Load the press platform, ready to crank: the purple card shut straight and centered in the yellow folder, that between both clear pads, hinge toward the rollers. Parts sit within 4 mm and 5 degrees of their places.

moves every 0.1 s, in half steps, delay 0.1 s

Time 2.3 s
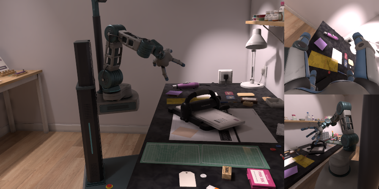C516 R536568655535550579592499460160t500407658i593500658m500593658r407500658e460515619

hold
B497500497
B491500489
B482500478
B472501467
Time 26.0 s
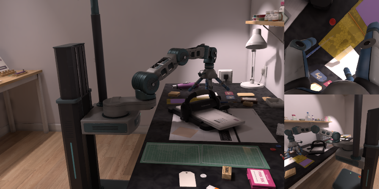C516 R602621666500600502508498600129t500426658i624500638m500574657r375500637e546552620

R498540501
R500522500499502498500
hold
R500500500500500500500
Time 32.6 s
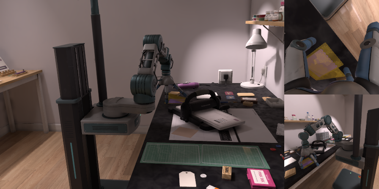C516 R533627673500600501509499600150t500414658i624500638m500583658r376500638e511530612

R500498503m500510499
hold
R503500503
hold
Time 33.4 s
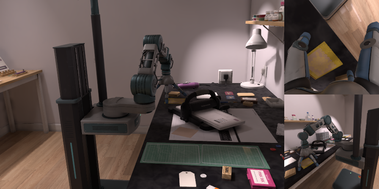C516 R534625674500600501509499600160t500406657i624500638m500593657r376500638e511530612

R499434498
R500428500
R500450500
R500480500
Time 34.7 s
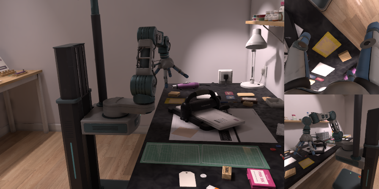C516 R538593668519596519528476593160t500406657i624500638m500593657r376500638e501516587

R544436433531536475500
R546442426531536475500
R546448418531536477500
R547454412529536479500e457496413
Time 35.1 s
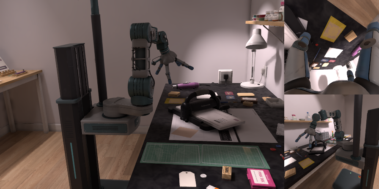C516 R548579654543584532543450575160t500406657i624500638m500593657r376500638e493513566

R547460409521536485500
R545462406515536493500
R545468406510536500500
R541474402507538502500
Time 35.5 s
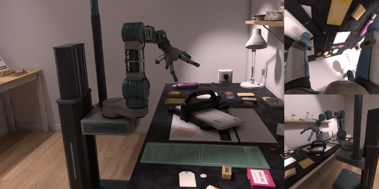C516 R557571637557575532554436555160t500406657i624500638m500593657r376500638e487513555

R536478398505538503500
R533480398505536503500
R527482395507536502500
R523484393507538502500
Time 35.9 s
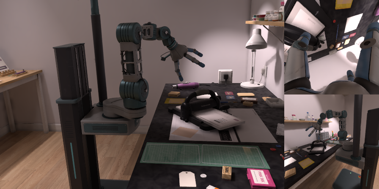C516 R566565613563575518568435532160t500406657i624500638m500593657r376500638e480513546

R518488392507538502500
R513490393507538502500
R506492391506538501500
R501492391506538501500
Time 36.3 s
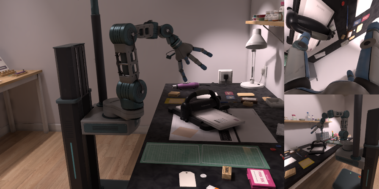C516 R569563589565576505575434508160t500406657i624500638m500593657r376500638e474514541

R494492391507538499500
R490492390507538499500
R484494392507538499500
R479496393506538501500
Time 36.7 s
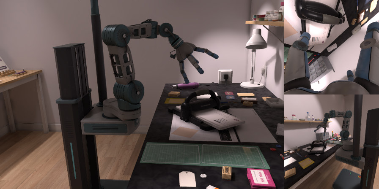C516 R568561565565575491574434484160t500406657i624500638m500593657r376500638e465514537

R473498395504538499500
R468500394506538498500
R463504395507538496500
R458508398506536498500e450498502
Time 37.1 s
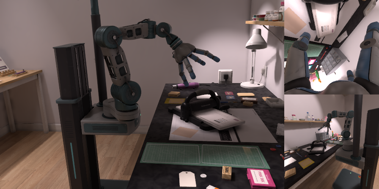C516 R561561542561576477565435461160t500406657i624500638m500593657r376500638e456516535

R454514403509536498500
R450518404514534499500
R450524404524532498500
R445528408534530498500
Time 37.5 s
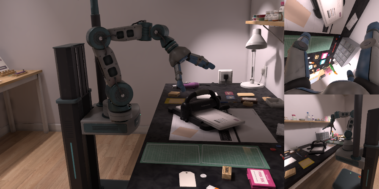C516 R551564521555577469552439440160t500406657i624500638m500593657r376500638e445516539

R441536412542526494500
R442544416546524493500
R443554425549522491500
R451562437550518488500
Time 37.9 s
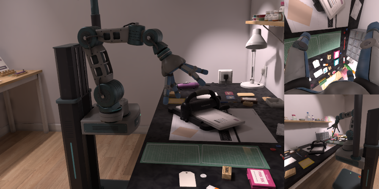C516 R539573503553583482535460415160t500406657i624500638m500593657r376500638e441514548

R459568451548516486500
R470570460545514486500
R481572474541512487500
R487568485535510489500
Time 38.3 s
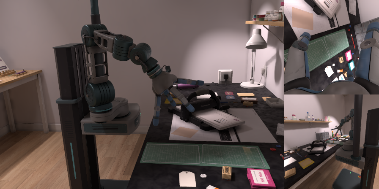C516 R531587494560580503521488403160t500406657i624500638m500593657r376500638e447513537

R495544494522506492500
R499518498
hold
hold
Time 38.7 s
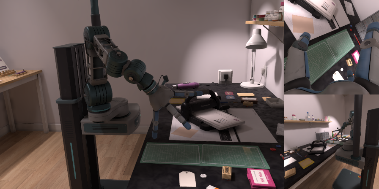C516 R530595493564576511517500401160t500406657i624500638m500593657r376500638e449515531

hold
R525520505
R550540511
R563552513
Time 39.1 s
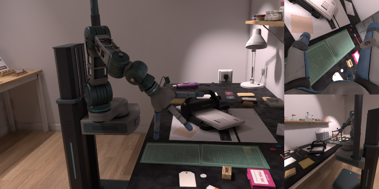C516 R535599494563576512517500402160t500406657i624500638m500593657r376500638e452515529

R559550511
R552548509
R545548507e538516477
R527544504
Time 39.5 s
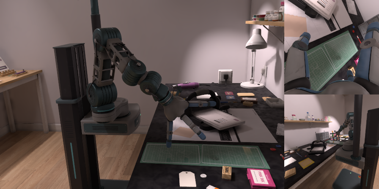C516 R547609496563577512518500402160t500406657i624500638m500593657r376500638e462518523

R510536502
R503520500
Rr499500499
R500506500
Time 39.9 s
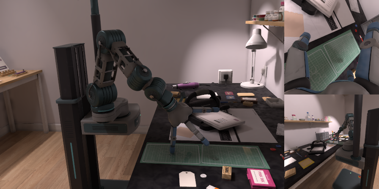C516 R548614496563577511517500402160t500406657i624500638m500593657r376500638e465519522

Rr498500498
R493504501
R465504505
R434504510
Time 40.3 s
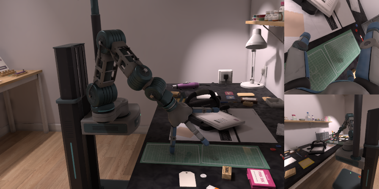C516 R546614496562577511518500402160t500406657i624500638m500593657r376500638e463519522

R407504516r498500498
R402504519
R410504517
R430502513r498500498
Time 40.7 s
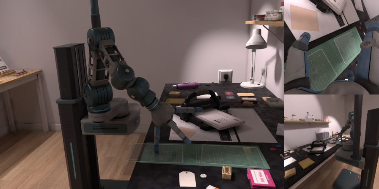C516 R527614500563577510517499402160t500406657i624500638m500593657r376500638e451516528

R459490507
R480476504503502500500
R466472499503506510500r500500499
R441478497503510523500r501500501
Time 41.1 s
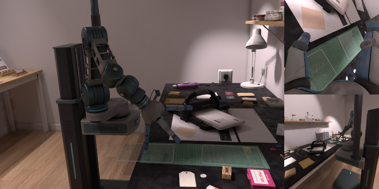C516 R520610500561579510515501401160t500406657i624500638m500593657r375500637e445514534

R425496497502514534500
R421514495502518540500e478494533
R421524495500518541500
R421526495500520541500
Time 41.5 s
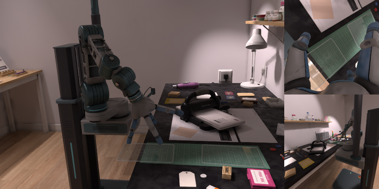C516 R502612499539592505503505400160t500406657i624500638m500593657r376500638e440513541

R428526497499518540500
R433524498498518538500
R438520497497516534500
R449516498494514528500
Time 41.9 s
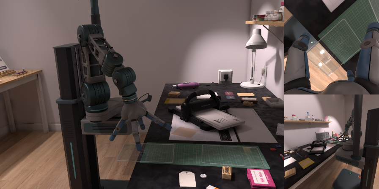C516 R487617499515599501489502401160t500406657i624500638m500593657r376500638e440513544

R467512498497508518500e497502497
Re496502493
hold
R502500499498500501500
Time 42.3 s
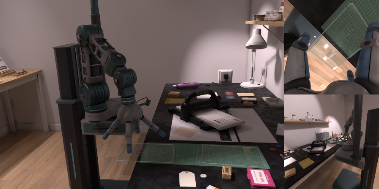C516 R483619498507600499485500401160t500406657i624500638m500593657r376500638e439513544

hold
R500500500
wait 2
R503524500500502500500
R506546498
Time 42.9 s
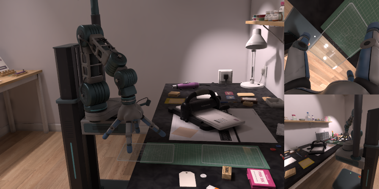C516 R483619498507600498485499401160t500406657i624500638m500593657r376500638e440513543

R506552498502502499500
R504544499
R503538500e515508475
R500532500e509510480
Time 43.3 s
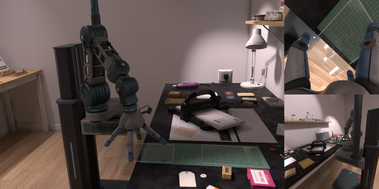C516 R484630498507600499484500401160t500406657i624500638m500593657r376500638e446514536

R497518500e504506489
R500506500500500500500e500502497
hold
hold
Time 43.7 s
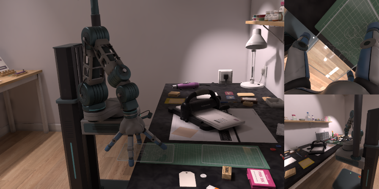C516 R484633498507600499484500401160t500406657i624500638m500593657r376500638e446515535

Rt500506500m500494500
Rt500512500m500488500
Rt500512500m500488500
Rt500509500m500502500
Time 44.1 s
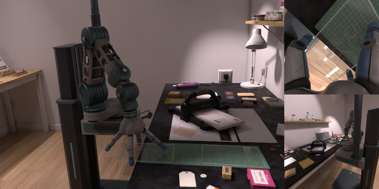C516 R484633498507600499484500401153t500415657i624500638m500586657r376500638e446515535

Rt500511503i499500501m500480505r503500503
Rt500524505i496500504m500454505r506500505
Rt500535503i493500506m500433499r507500506
Rt500537502i493500506m500437498r507500506
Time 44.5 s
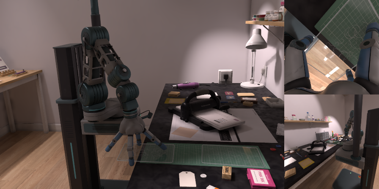C516 R484633498507600499483500401149t500417658i621500641m500585658r381500642e446515535

Rt500539501i493500506m500437496r507500505
Ri493500505r507500505
Ri493500505r507500505
Rt500534503m500438497r505500503
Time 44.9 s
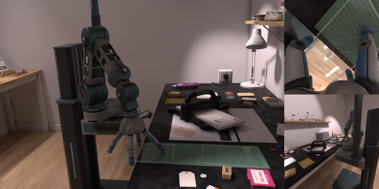C516 R484633498507600499484500401149t500418658i613500647m500585658r388500648e446515535

Rr512500507
Rr509500505
Rt500535503r519500509
Rr519500508
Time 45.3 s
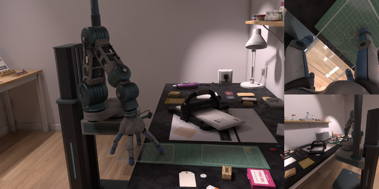C516 R484633498507600499483500401149t500417658i610500649m500585658r401500655e446515535

Rr519500507
Rr520500506
Rr520500505
Rr520500504
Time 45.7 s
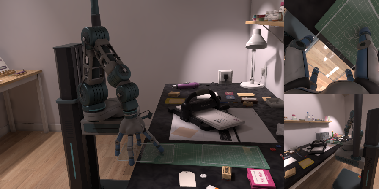C516 R484633498507600499483500401149t500417658i610500650m500585658r425500664e446515535

Rr520500502
hold
hold
R500482500r515500501
R500462500
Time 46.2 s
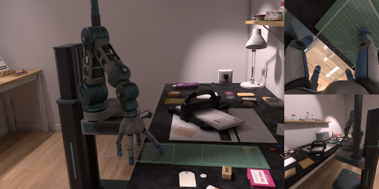C516 R484632498507600499484500401149t500417658i610500650m500585658r429500664e446515536

R502446499
R502444499
R500464500
hold
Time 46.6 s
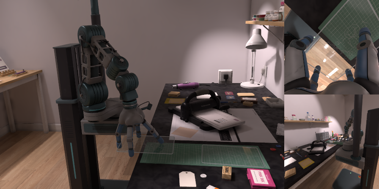C516 R484622498507600499484500401149t500417658i610500650m500585658r429500664e441513541

hold
hold
R519478492500494500500
R541458484500486500500
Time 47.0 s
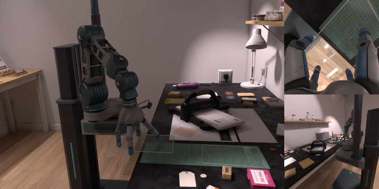C516 R485620497507600499485500401149t500417658i610500650m500585658r429500664e441513541

R566458477500474500500
R579470474500464503500
R592480471500456503500
R599482473498454501500
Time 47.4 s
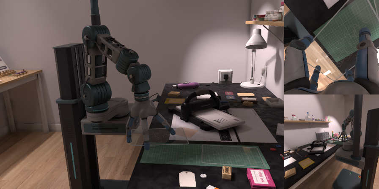C516 R501613492505600501510501400149t500417658i610500650m500585658r429500664e451514535

R600484477498452501500
R601486482498452501500
R605490486498454501500
R606490493498454501500e577526471
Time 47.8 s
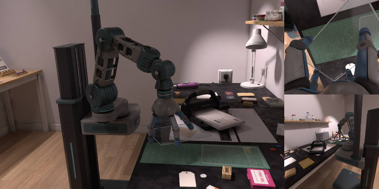C516 R523610488503600502544501410149t500417658i610500650m500585658r429500664e468518527

R605488502498454501500
R603488509497454500500
R604488516497454500500
R601488526497454500500
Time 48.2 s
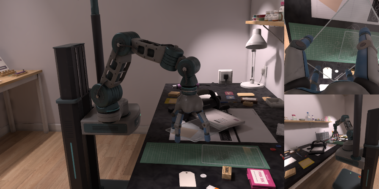C516 R545608489501600502572501430149t500417658i610500650m500585658r429500664e485523523

R598488534497454500500
R595490541497452500500
R593488550497452500500
R588488557497454500500
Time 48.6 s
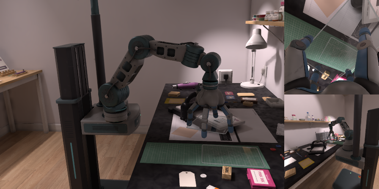C516 R565605497500600501592501460149t500417658i610500650m500585658r429500664e501527525

R582488565497454500500
R576488570497454500500e557518531
R572488575497454500500e552520535
R567490579497454500500
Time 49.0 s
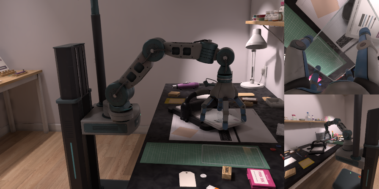C516 R582603512499600499600501493149t500417658i610500650m500585658r430500664e513531532

R563494586497452500500
R555498589497454500500
R545502587499456498500
R536510582499460498500
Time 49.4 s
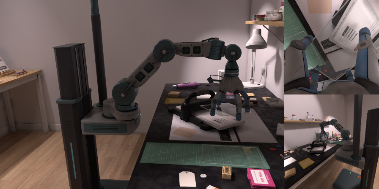C516 R594602530500600497596501527149t500417658i610500650m500585658r430500664e523533541

R522524568499470498500
R509532555499480498500
R501522530499490498500
R500506510500496500500
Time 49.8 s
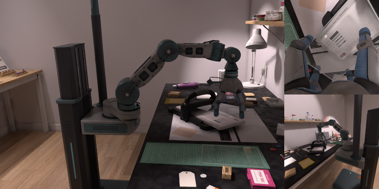C516 R597608542501600496590501543149t500417658i610500650m500585658r430500664e525533547

hold
R500500500
hold
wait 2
R498518501
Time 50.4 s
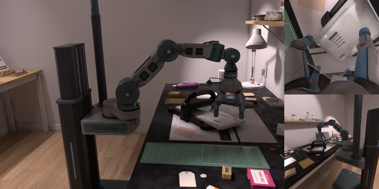C516 R597608542501600496590501543149t500417658i610500650m500585658r430500664e525533547

R497536503
R495538509499500498500
R491528515e491510502
R488518523e488506505
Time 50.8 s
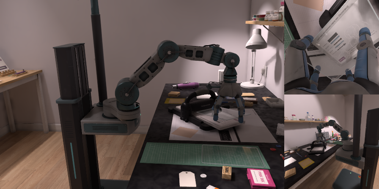C516 R597614543502600495590500543149t500417658i610500650m500585658r430500664e525535547

R486512527
R485506533
R486504530
R488502517
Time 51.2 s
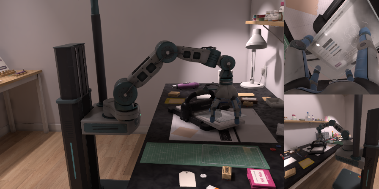C516 R594617549502600495590500543149t500417658i610500650m500585658r430500664e522534549

hold
hold
R500500500501500502500
hold
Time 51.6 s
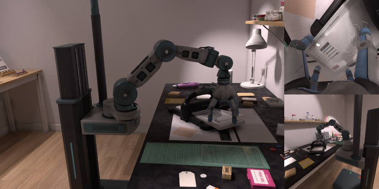C516 R593617551502600495590500543149t500417658i610500650m500585658r430500664e522534549

hold
R500498500r494500500
Rr492500499
Rr480500494
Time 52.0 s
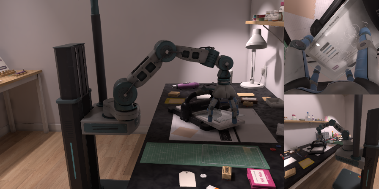C516 R593617551501600496590501543149t500417658i610500650m500585658r426500664e522534549

Rr480500493
Rr480500493
Rr484500493
Rr488500494
